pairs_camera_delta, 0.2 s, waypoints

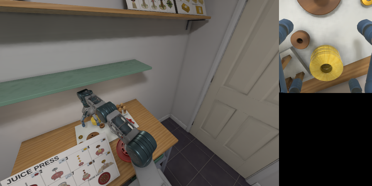R -407 230 881, 0 83 55, -78 -35 53, 146, tips 0 -83 158, 82 0 158, 0 82 157, -82 0 157. Base. Camera 782, 0 -83 -55

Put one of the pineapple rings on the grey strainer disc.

position x=+0 y=-1 z=+1 rotation rx=+0.3 ry=+0.0 rz=+0.1 grip=+1 thumb thumb_x=+0 thumb_y=+0 thumb_z=+0 index index_x=+0 index_y=+0 index_z=+0 middle middle_x=+0 middle_y=+1 middle_z=+0 ring ring_x=+0 ring_y=+0 ring_z=+0 | base forward=+0 left=+0 turn_left=+0.0
